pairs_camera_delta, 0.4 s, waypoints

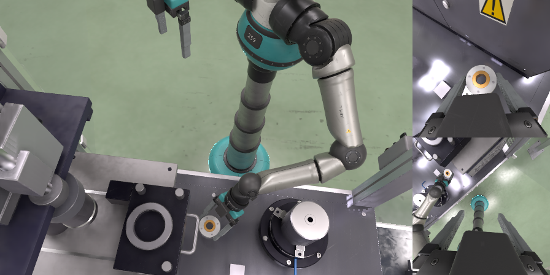R -71 -217 688, 0 46 89, -61 -71 36, 80. L 11 286 995, -50 67 55, -56 -73 39, 69. Camera 1150, 0 -45 -89

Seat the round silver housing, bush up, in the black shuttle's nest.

R: position x=+0 y=+0 z=+0 | L: position x=+29 y=-66 z=-129 rotation rx=-0.3 ry=-2.4 rz=-3.5 grip=-10
